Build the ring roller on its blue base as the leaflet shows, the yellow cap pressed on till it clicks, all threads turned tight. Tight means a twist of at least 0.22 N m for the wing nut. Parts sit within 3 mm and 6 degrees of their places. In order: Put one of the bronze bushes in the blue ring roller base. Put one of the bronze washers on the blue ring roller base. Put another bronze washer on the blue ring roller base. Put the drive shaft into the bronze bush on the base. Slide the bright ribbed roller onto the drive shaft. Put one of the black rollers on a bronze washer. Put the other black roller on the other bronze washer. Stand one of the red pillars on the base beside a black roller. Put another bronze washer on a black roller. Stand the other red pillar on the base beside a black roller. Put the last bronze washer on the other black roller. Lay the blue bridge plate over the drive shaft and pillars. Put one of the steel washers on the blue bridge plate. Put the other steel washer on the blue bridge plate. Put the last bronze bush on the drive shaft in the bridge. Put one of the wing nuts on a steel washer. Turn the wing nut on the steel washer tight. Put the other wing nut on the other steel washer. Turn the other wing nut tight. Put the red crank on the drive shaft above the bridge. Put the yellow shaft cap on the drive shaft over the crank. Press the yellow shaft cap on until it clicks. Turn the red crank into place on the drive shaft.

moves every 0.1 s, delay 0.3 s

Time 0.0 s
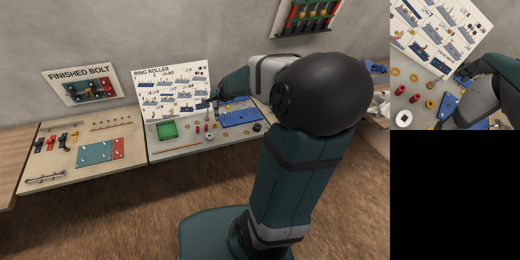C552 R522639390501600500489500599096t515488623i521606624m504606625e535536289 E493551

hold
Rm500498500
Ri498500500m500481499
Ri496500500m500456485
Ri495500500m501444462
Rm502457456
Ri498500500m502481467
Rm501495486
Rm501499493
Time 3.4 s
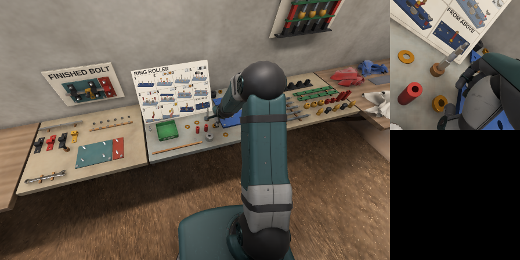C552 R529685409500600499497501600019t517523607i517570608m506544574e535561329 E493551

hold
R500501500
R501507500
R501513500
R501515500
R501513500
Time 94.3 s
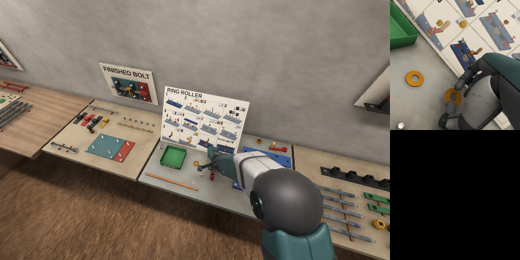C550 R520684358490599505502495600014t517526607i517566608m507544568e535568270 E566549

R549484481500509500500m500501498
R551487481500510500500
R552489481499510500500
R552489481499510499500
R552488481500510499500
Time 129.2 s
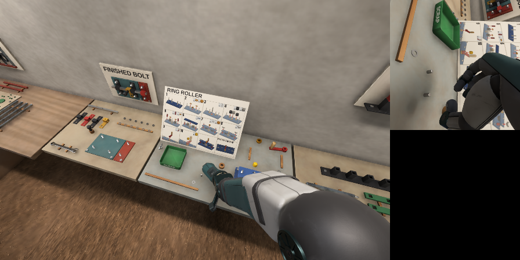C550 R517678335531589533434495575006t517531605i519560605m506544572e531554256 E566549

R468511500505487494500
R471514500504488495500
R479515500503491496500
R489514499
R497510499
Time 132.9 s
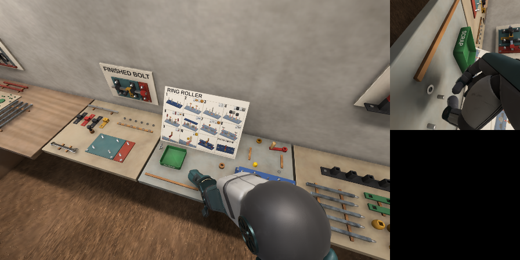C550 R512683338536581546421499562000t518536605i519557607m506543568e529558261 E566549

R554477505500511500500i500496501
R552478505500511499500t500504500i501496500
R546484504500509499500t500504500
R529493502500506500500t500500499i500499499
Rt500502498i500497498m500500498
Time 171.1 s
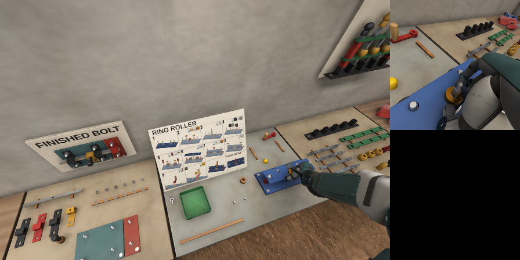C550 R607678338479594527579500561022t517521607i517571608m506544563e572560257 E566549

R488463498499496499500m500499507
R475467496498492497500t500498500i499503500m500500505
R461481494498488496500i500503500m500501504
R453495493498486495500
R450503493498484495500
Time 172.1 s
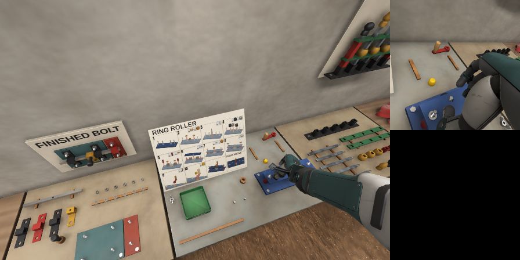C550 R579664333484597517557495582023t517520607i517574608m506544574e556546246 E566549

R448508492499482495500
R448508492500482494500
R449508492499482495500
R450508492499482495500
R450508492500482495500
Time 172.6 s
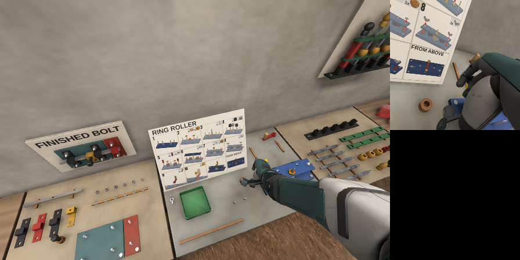C550 R551669328491599510523492597023t517520607i517574608m506544574e547546246 E566549

R450508492501482495500
R450507491500482495500
R450508491500482495500
R450508491501482495500
R451508491502482495500
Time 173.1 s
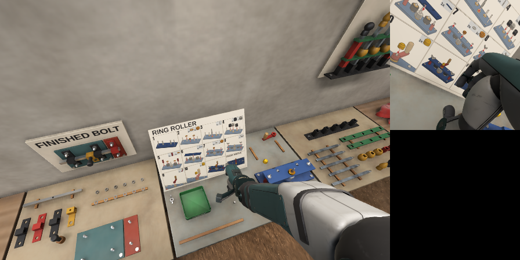C550 R528673325498600508493492599023t517520607i517574608m506544574e538547248 E566549

R450507491502482495500
R450507490501482495500
R450508490501482495500
R450508490502483495500
R450508490503483496500
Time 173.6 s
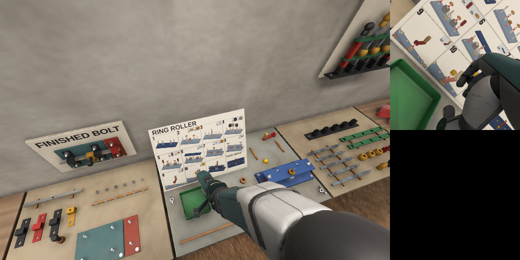C550 R501677320506599511457493590023t517520607i517574608m506544574e527550250 E566549

R453510490503484496500
R460514491502486496500
R472515493501490497500
R486514496
R495509498
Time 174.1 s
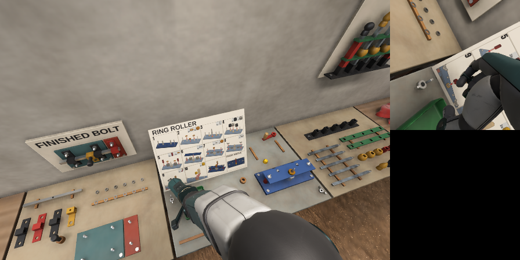C550 R479682317511598517434494574024t517520607i517574608m506544574e515555252 E566549

R499504499
hold
hold
hold
R500509500
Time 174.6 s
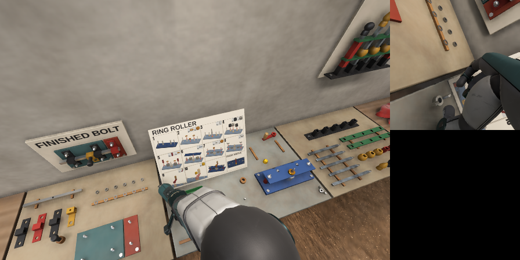C550 R474687316511598518429495570024t517520607i517574608m506544574e512558254 E566549

R501518500
R501521500
R501518500
R500511499
R500504500
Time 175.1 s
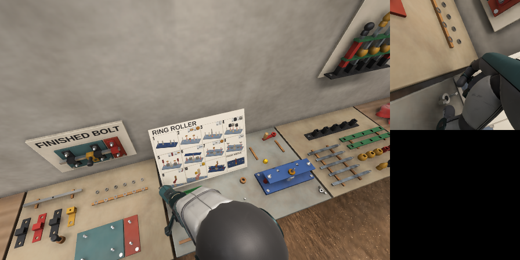C550 R474694316511598518429495570024t517520607i517574608m506544574e510562257 E566549

hold
Rt500505500i500495500
hold
Ri500495500
Ri501495500
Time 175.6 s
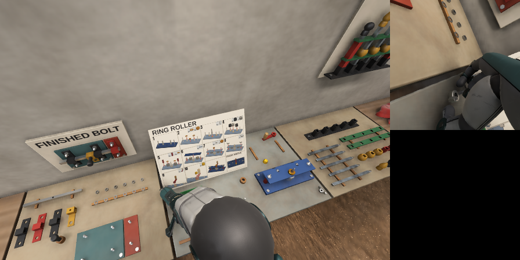C550 R474696316511598518429495570022t517521607i517573608m506544574e509564258 E566549

Rt500502499i500495500
Ri501495500
Rt501503500i501495500
Rt501503500i501495500
Rt500504500i500495500
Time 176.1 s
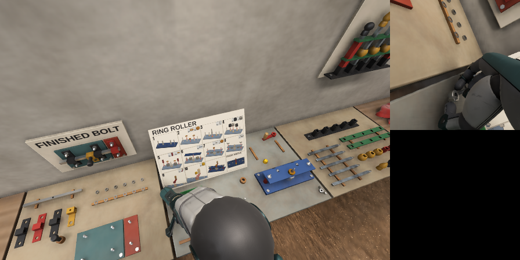C550 R474696316511598518429495570013t517526606i517565608m506544574e509564258 E566549

Rt500504500i500495500
Rt500504500i500495500
Rt500499499i500499499
Rt501501499i501498498m500500499
Rt501504498i501496497m500500497
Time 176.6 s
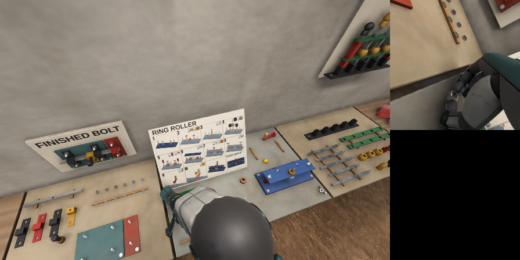C550 R474696316511598518429495570006t517531607i518559609m506544574e509564258 E566549

hold
R500495499t500505498i501494498m500500497
R500490499m500500497
R500482500m500500497
R503476501500501500500m500500497
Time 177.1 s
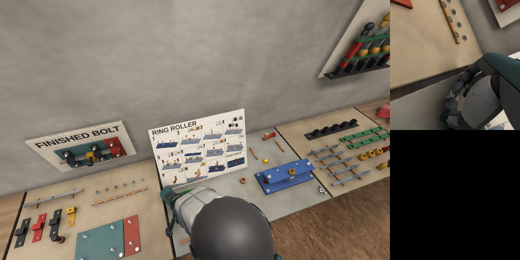C550 R474695315511598518429495570004t518532606i518559608m506544571e510563258 E566549

R519473504500504500500
R536475506500508500500m500500497
R547481508500510500500
R551487510500511500500
R554490511500512500500m500501498
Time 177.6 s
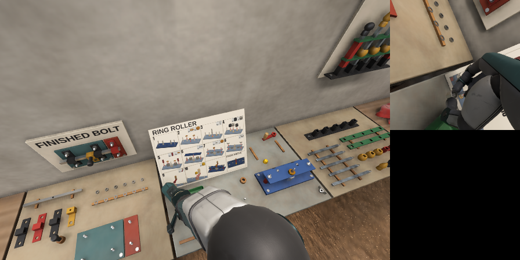C550 R484682317512598517435495576004t518533606i519559609m507544566e516555252 E566549

R555491511500512500500
R556492510500512499500
R556492510500512499500
R556492510500513500500
R556492511500513500500
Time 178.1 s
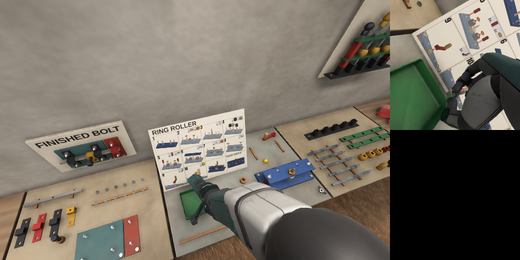C550 R509678321515598515451495587004t518533606i519559609m507545564e529549250 E566549

R556492511500512499500
R556492511500512499500
R556491510500512499500
R556491510500512500500
R556491510501512500500
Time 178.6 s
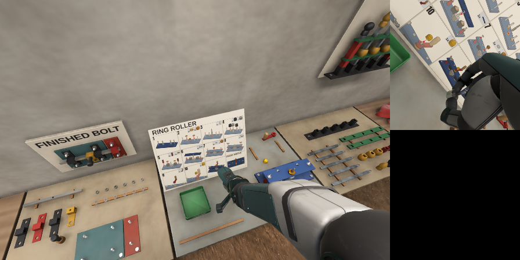C550 R540673327518598510474495596004t518533606i519559609m507545564e541547249 E566549

R556492510500512500500
R556492509500511499500
R555493509500511499500
R549497508500509499500
R540503506500507500500
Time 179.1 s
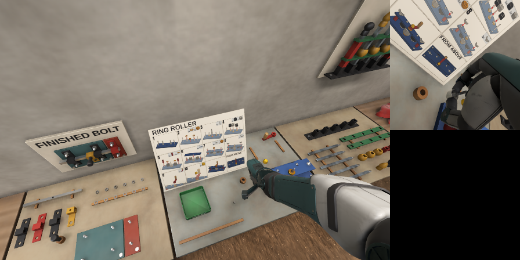C550 R568669331520598506495495600004t518533606i519559609m507545564e551547248 E566549

R523509503500504500500
R509511501
R502507499
R501502499501500499500
hold
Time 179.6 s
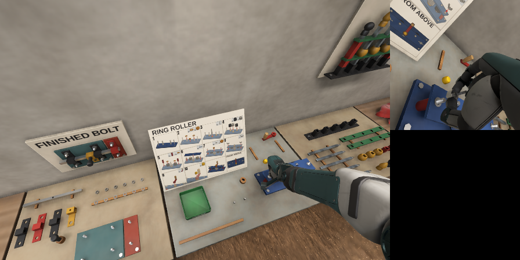C550 R581671334521598504504495600004t518533606i519559609m507545564e558551251 E566549

hold
R502502501
R503503502500501500500
R503504502t499502498i501493496m500500499
R501504501
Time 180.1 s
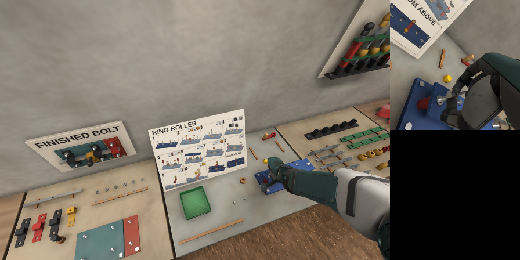C550 R582672334521598504504495600004t518533606i519559609m507545564e558551252 E566549

R500506500
R500508500
R500508500
R500509499
R500509499
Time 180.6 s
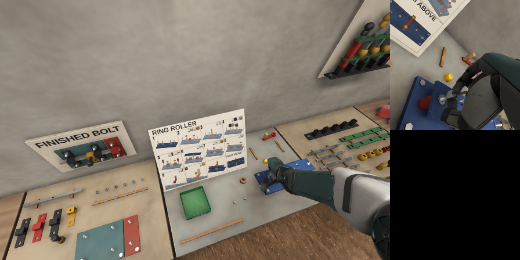C550 R583675334521598505505494600004t518533606i518559608m507545563e559553254 E566549

R500508499
hold
hold
R500500499500500500500t500502500i500496498
hold
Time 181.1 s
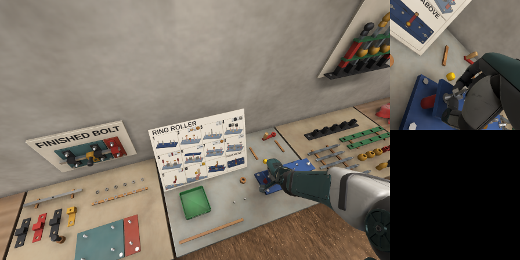C550 R583678334521598504505495600001t517534605i519556606m507545563e559554256 E566549

Ri501495498
Rt501502500
Ri501495498
hold
hold
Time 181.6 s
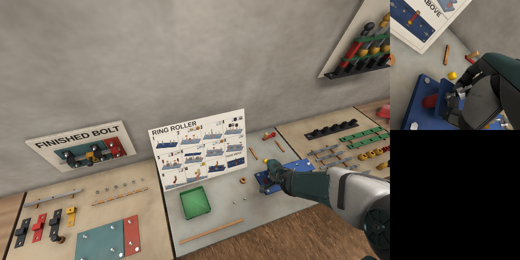C550 R583678334521598504505495600000t517535605i519555607m507545563e559554256 E566549

hold
hold
hold
hold
hold
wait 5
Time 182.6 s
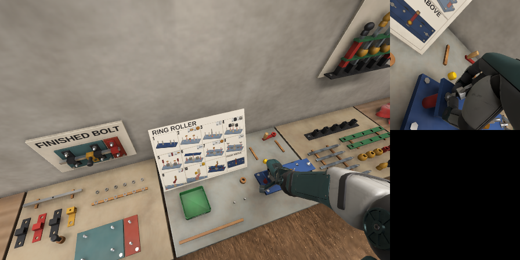C550 R583678334521598504505495600000t517535606i519555607m507545563e559554256 E566549

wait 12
Ri501496498
hold
hold
Rt501502499
hold
hold
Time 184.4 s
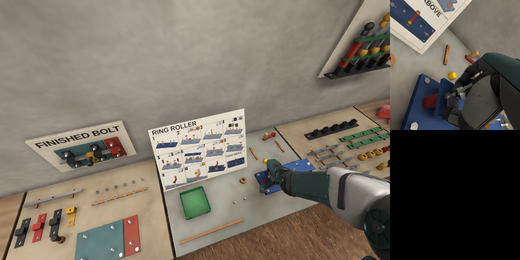C550 R583678334521598504505495600000t517535606i519555607m507545563e559554256 E566549

hold
R500500500504500499500
R500500500507500498500
R500500500507500498500
hold
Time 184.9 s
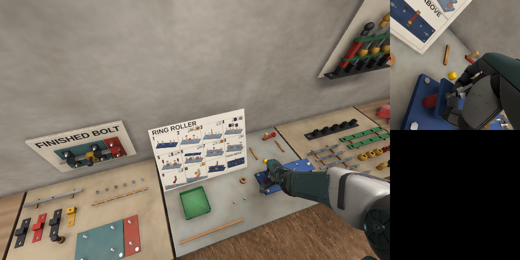C550 R583678334522597508505491599000t518535605i519555607m507545563e559554256 E566549

hold
hold
R500500500
Rt501502499
hold
hold
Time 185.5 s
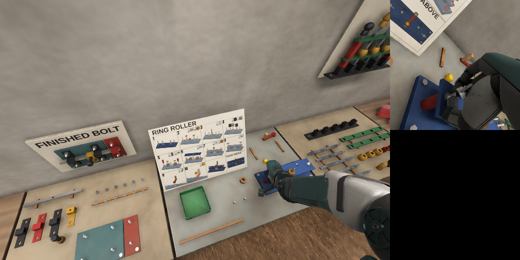C550 R583678334523597512505487599000t518535606i519556608m507545563e559554256 E566549

hold
R500500500504500499500i500495497
R500499500508500498500
R500499500510500497500
R500500500510500497500i501495497
R500500500507500498500
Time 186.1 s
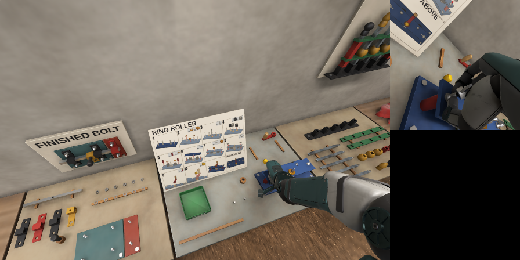C550 R582678335525595517504481598001t518534606i519556608m507545563e559555256 E566549

hold
hold
hold
Rt502503499
hold
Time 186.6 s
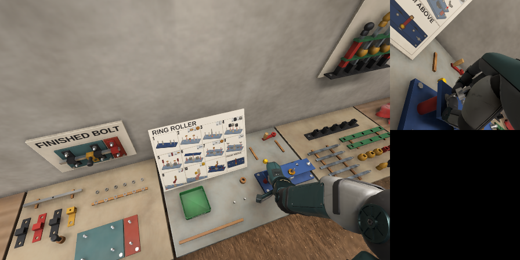C550 R582677335527593526504472596002t517534606i518557608m507545563e560556257 E566549

hold
hold
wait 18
R501501500503500499500
R501500500505500498500t501502499i501495498
R500501500504500499500t500501499i500498499
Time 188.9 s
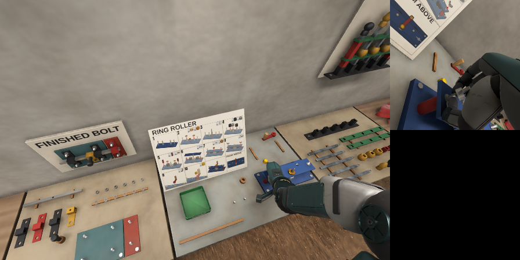C550 R582677335528592526504472596002t518534606i518557608m507545563e560556257 E566549

Rt500499500i500501500
R501501501501500500500t500496501i500503499
Rt500494501i499505499
R501500500t500491501i499511499m500499505
Rt500491501i499508499m500499506
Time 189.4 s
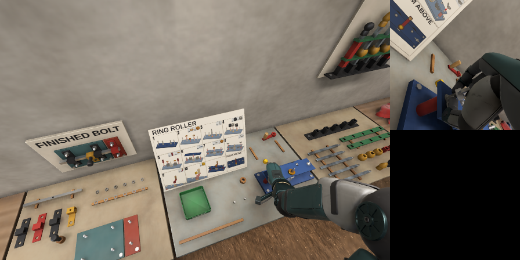C550 R583677335529591530503467594004t517533606i518558609m507545563e560557258 E566549

Rt500492501i500504500m500500507
Rt500494500m500500506
Rm500500505
Rt500497500
Rt500498500m500500502
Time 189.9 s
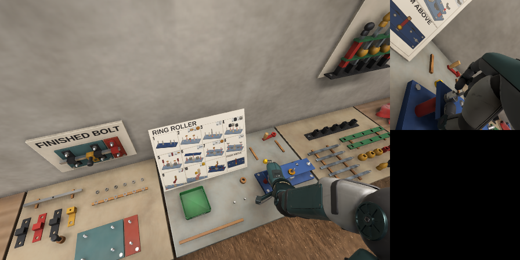C550 R583677335529591531503467594017t517523606i518567608m507544571e560557258 E566549

Rt500499499
hold
Rt501500500
Rt501501501
Rt502501501
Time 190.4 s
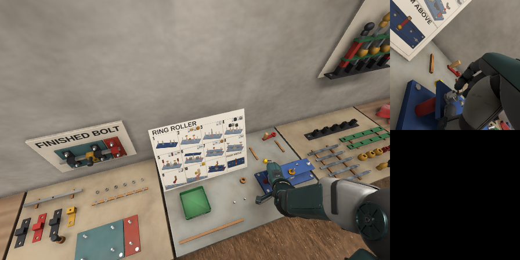C550 R583677335529591531503467594018t516523605i518567608m507544574e560557258 E566549

Rt501501501
hold
Rt501500501
Rt501500502
hold
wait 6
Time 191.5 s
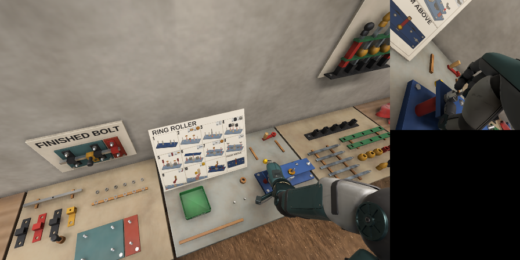C550 R583677335529591531503467594015t517525607i518567608m507544574e560556258 E566549

hold
hold
hold
Rt501499500
hold
hold
hold
Rt501499501
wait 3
R500498500497500501500
R499495500494500502500
R499493500490500503500t500501500
R499492499486500504500t500502500
R499493499485500504500
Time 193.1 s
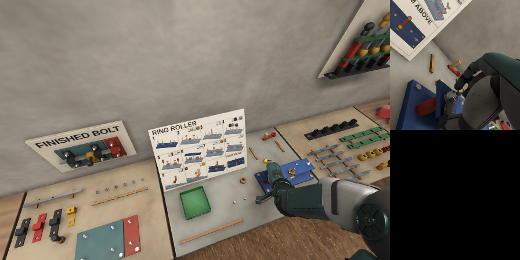C550 R583676335528592528504470595016t518524607i518567608m507544574e559555257 E566549

R499494497486500504500t499495500i499506500
R496494488491500502500t497487506i497517509
R494493479496500501500t498483513i498518516
R495495483t499484515i499513513
R500498493
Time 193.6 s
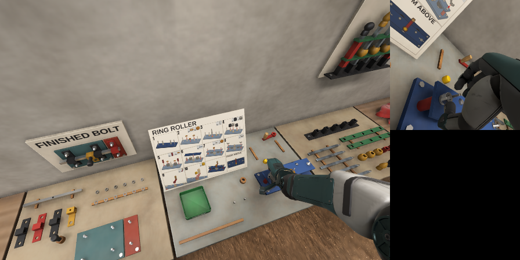C550 R581673332521598505504494600022t517521608i517573610m507544574e558550251 E566549

R508501496497501500500i500503502
R514501491495502500500
R512500484496502500500t499499500
R506501478498502500500
R496501479499500500500
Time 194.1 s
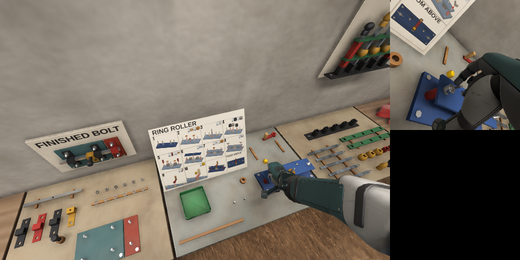C550 R583672326521598500506498600047t516505623i516590624m507544574e558548248 E566549

R486501483500498500500
R479501494500496500500i500495500
R478500505500495500500i501494500
R484500517500495500500i501496500
R493501524i501499500
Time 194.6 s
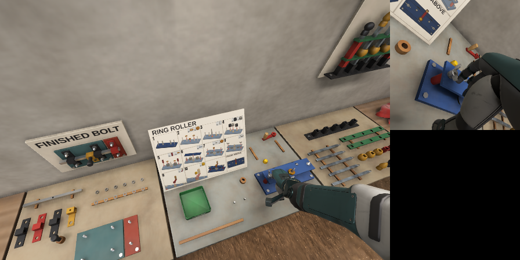C550 R580672318521598499505500600049t515504623i514592624m507544574e556546244 E566549

R505501524500500500500
R515501518500502500500i501504500
R521500507500504500500i501506500
R522500495500505500500i500507500
R516500484500504500500
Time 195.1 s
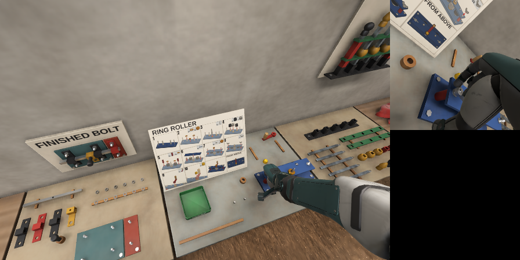C550 R578672327521598500501500600044t515504623i515583624m507544574e557549249 E566549

R508500477500503500500i498502500
R497500476500501500500
R488500480500499500500i498497501
R481500490500496500500i500494501
R478501501500495500500i501492501
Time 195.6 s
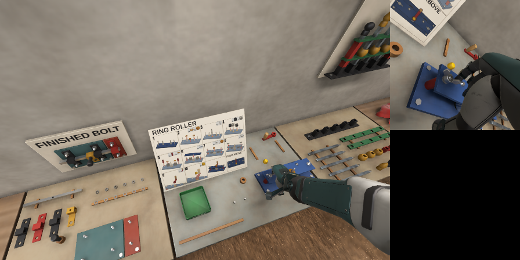C550 R583672320521598499507500600050t515504623i515595623m507544574e558547246 E566549

R481501513499495500500i503492501
R488501522499496500500i503495500
R500501524i502499500
R511501520500501500500i501502500
R519500511501504500500i500504500
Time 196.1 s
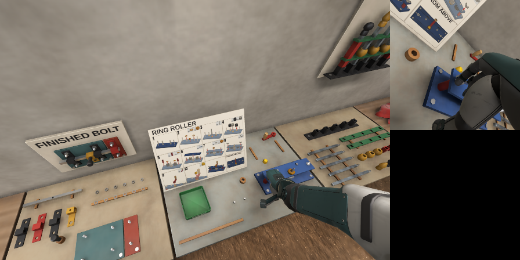C550 R576672323521598500500500600045t515504623i515585624m507544574e555547247 E566549

R522500500501505500500i499506500
R519500488500505500500i498506500
R512500479500504500500i498504500
R501500476
R491500477500499500500
